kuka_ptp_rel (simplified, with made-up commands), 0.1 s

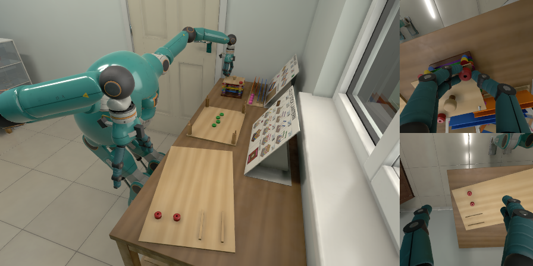R joints 116 122 -68 111 113 -104 -70, 365 -471 251, 0 0 -100, 0 100 0, 126, tips 0 -75 146, 12 74 147, -12 74 147. L joints 32 115 -29 60 -55 79 40, 392 708 123, 1 -1 -100, 34 94 0, 16, tips 0 17 145, 12 -15 146, -12 -16 146. Torso joints 346. Base. Camera 668 -838 666, -24 78 -57, 95 31 3

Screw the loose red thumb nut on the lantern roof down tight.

R: PTP_REL {A1 0.02, A2 -0.02, A3 0.04, A4 0.04, A5 0.01, A6 -0.03, A7 0.07}
L: PTP_REL {A1 0.65, A2 -0.48, A3 0.10, A4 -0.32, A5 -0.76, A6 0.49, A7 -11.79}
L: GRIP(0.9)
